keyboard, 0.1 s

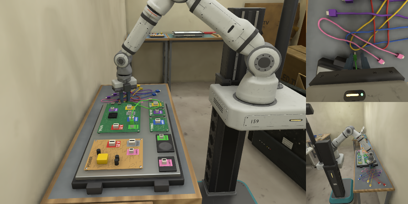R -142 451 1015, -3 100 9, 89 -1 46, 22. Base. Camera 468, 0 41 91, 100 1 0

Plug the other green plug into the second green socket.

-
